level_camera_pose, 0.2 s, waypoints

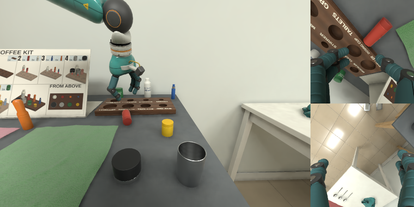R 341 -132 -34, 0 100 0, -70 0 72, 126, tips 0 -75 146, 12 74 147, -12 74 147. L -110 124 439, -8 93 37, -64 24 -73, 49, tips 0 34 145, 12 -33 147, -12 -32 147. Base. Head 46 21. Camera 1080, 0 35 94, 100 0 0
R585467242500600500430500572126t500500500i500500500m500500500 L473531360492593537436524427049t500500500i500500500m500500500 B500500500 E500500

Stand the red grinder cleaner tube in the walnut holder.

L473531358491592538425519436055t500503500i500497500m500496500
